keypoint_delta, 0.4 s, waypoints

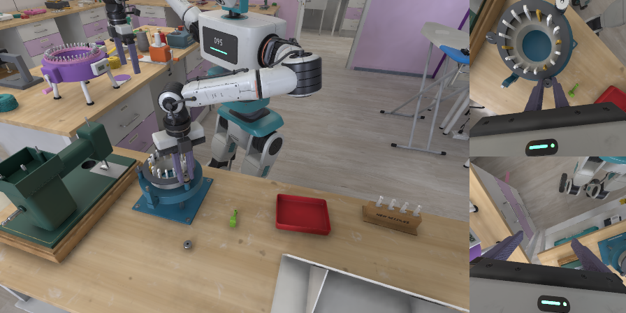R -447 383 1062, 0 100 0, 66 0 -75, 128. L -142 524 533, 0 100 0, 85 0 52, 22. Base. Camera 685, 1 64 77, 100 -2 0

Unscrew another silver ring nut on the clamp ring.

R500500500 L499501501485500532516500469 B500500500
